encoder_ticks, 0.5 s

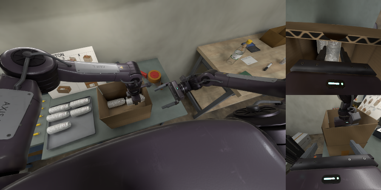R joints 26 83 -61 108 -30 49 29, 357 -200 189, 1 94 -34, 100 -1 0, 110. L joints 91 -4 -118 83 -62 1 87, 429 -66 104, 5 0 -100, -100 1 -5, 43. Torso joints 871. Base. Head -17 60. Camera 119 -24 715, 47 -15 -87, -30 -95 0
2344,2994,1350,3280,1708,2604,2374,110,3088,2003,706,2995,1339,2062,3039,43,871,0,0,2048,1851,2732

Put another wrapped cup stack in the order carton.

2344,2993,1350,3279,1708,2605,2374,110,2993,1970,657,2885,1393,2048,2983,54,871,0,0,2048,1851,2732
